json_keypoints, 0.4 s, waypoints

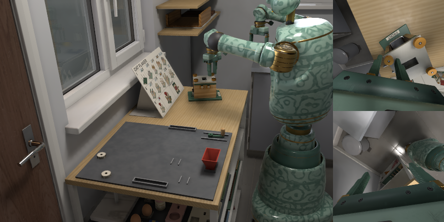R 324 -464 208, 1 0 -100, -86 50 0, 110. L 504 -74 131, -1 0 -100, 37 93 0, 36. Base. Camera -77 1697 772, 41 -81 -43, -90 -43 -5
{"right": {"points": [322.9, -464.2, 328.4, 379.7, -496.5, 208.6, 267.5, -430.9, 208.2]}, "left": {"points": [504.9, -74.2, 251.0, 514.4, -48.1, 130.9, 494.0, -100.0, 131.0]}, "base": [0.0, 0.0, 0.000]}

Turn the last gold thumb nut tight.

{"right": {"points": [322.6, -463.2, 329.3, 379.6, -495.7, 209.6, 267.1, -430.7, 208.9]}, "left": {"points": [505.5, -73.2, 251.7, 496.3, -46.7, 131.7, 513.6, -99.8, 131.6]}, "base": [0.0, -0.1, 0.000]}
